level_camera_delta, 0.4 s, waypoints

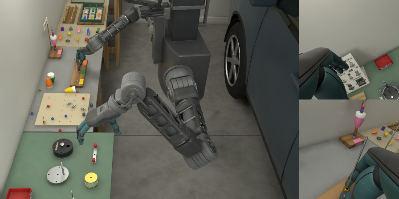R -399 1307 1852, -28 94 -18, -53 1 85, 3, tips 15 34 125, 16 59 126, 6 44 69, -10 41 62. L -129 837 800, 0 100 0, 99 0 15, 96, tips 15 12 123, 21 -106 124, 4 -106 125, -13 -107 122. Base. Camera 1389, 2 65 76, 100 -4 0

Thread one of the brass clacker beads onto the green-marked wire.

R500500500500499500508t500495500i500505500m500500500r500500500 L500500500 B500500501
